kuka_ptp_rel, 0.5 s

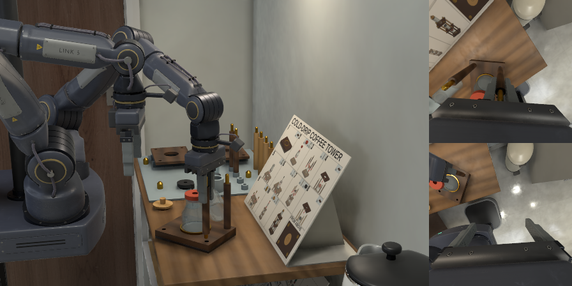R joints -2 -22 -10 119 -24 80 7, 241 -336 293, 0 0 -100, -20 -98 0, 110. L joints -46 65 6 64 -20 68 14, 422 -207 147, 0 0 -100, -71 -71 0, 18. Torso joints 505. Base. Camera 172 -1631 712, 18 94 -28, 98 -19 -1

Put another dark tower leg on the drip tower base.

L: PTP_REL {A1 0.15, A2 0.44, A3 -0.09, A4 0.02, A5 -0.07, A6 -0.50, A7 -0.06}
L: GRIP(8.8)
